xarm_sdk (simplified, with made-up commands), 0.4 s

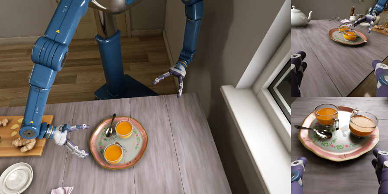R 339 -579 51, 55 53 -64, 73 -68 6, 126, tips 0 -75 146, 12 74 147, -12 74 147. L 471 -115 100, 9 -94 -33, -99 -11 5, 126, tips 0 75 145, 12 -74 147, -12 -74 147. Camera 801 -699 880, -39 47 -79, 77 63 0
right.set_servo_cartesian([338.6, -579.5, 51.1, 174.7, -50.0, 50.8])
right.set_gripper_position(850)
right.move_thumb(0.0, -75.0, 145.6)
right.move_index(11.5, 73.7, 146.7)
right.move_middle(-11.5, 73.7, 146.7)
left.set_servo_cartesian([470.8, -114.7, 100.4, 170.7, -70.4, -74.8])
left.set_gripper_position(850)
left.move_thumb(0.0, 75.1, 145.5)
left.move_index(11.5, -74.1, 146.5)
left.move_middle(-11.5, -74.1, 146.5)

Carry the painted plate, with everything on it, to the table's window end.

right.set_servo_cartesian([339.6, -578.2, 46.1, 174.6, -50.0, 50.9])
right.move_thumb(0.0, -74.9, 145.6)
right.move_index(11.5, 73.6, 146.8)
right.move_middle(-11.5, 73.6, 146.8)
left.set_servo_cartesian([473.3, -156.9, 48.6, 190.6, -72.2, -94.2])
